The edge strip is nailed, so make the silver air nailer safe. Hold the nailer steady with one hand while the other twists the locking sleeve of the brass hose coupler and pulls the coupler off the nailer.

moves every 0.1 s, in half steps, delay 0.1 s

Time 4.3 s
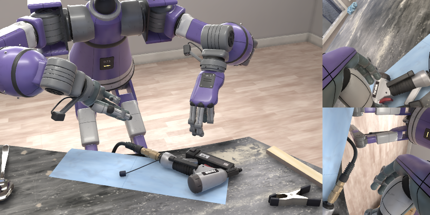C529 R476623456583556503477529593036t515522624i524572625m506572625r490540566e380586465 L524624446505600501538497592048t515485624i524422625m506422625r490460566e562603529

R526544494567550528500e529524491 L482526481497514497500
R525544492567548530500e529528493 L484526481497514497500
R527546492567546530500e530536495 L482528481497514497500
R527546492569544529500e533538496 L482526481496514500500
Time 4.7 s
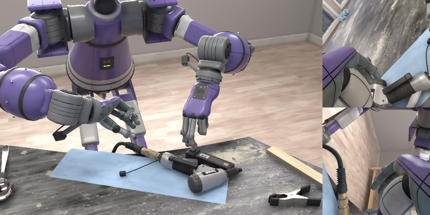C529 R481633454571570507511480597036t515522624i524572625m506572625r490540566e386591464 L521629442507600498547498588048t515485624i524422625m506422625r490460566e559605526

R525546492567540528500e533536496 L483526483496512500500
R522540491560534526500 L485522484497510497500
R517530493547526520500 L490518487497508497500
R511522496533520513500 L493512492497506499500
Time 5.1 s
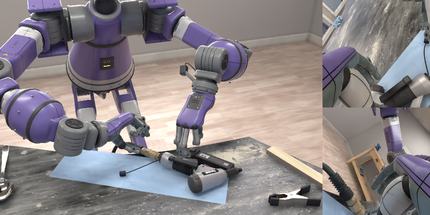C529 R485641454560576523539447575036t515522624i524572625m506572625r490540566e393598463 L518634439508600495554500584048t515485624i524422625m506422625r490460566e557608524

R506512498517512506500 L497506497
L497502499500502500500
hold
hold
